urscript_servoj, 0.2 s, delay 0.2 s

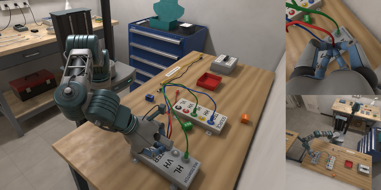R joints 48 -2 49 63 -73 48 100, 639 -261 103, 39 52 -76, 26 -85 -46, 2, tips 0 -15 154, 18 0 155, 0 6 157, -9 0 157. Torso joints 582. Base. Camera 816 -606 583, -49 65 -58, 79 62 2
servoj([0.8369, -0.0363, 0.8589, 1.1044, -1.2787, 0.8335, 1.7501])
rq_move(252)
set_thumb([0.000, -0.015, 0.154])
set_index([0.018, 0.000, 0.155])
set_middle([0.000, 0.006, 0.157])
set_ring([-0.009, 0.000, 0.157])
set_torso([0.582])
set_base([0.000, 0.000, 0.0000])

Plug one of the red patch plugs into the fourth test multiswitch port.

servoj([0.7989, -0.0850, 0.8101, 1.3063, -1.0901, 0.7250, 1.5959])
rq_move(255)
set_thumb([0.000, 0.015, 0.132])
set_index([-0.028, 0.000, 0.113])
set_middle([0.000, -0.041, 0.103])
set_ring([0.040, 0.000, 0.104])
set_base([0.000, 0.000, 0.0001])
